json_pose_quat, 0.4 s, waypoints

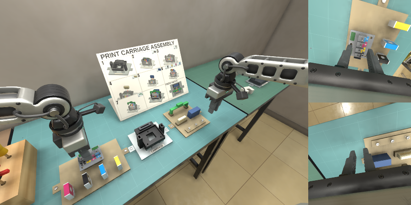R 435 -396 64, -1 0 -100, -26 97 0, 19. L 391 116 64, 0 0 -100, -96 -26 0, 37. Base. Camera 121 -26 452, 73 -23 -65, -30 -95 0
{"right": {"position": [0.435, -0.396, 0.064], "rotation": [0.004, 0.132, -0.991, 0.001], "gripper": 0.019}, "left": {"position": [0.391, 0.116, 0.064], "rotation": [0.002, 0.795, -0.607, 0.001], "gripper": 0.037}, "base": [0.000, 0.000, 0.000]}

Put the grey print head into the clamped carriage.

{"left": {"position": [0.390, 0.116, 0.041], "rotation": [0.002, 0.794, -0.608, 0.000]}}
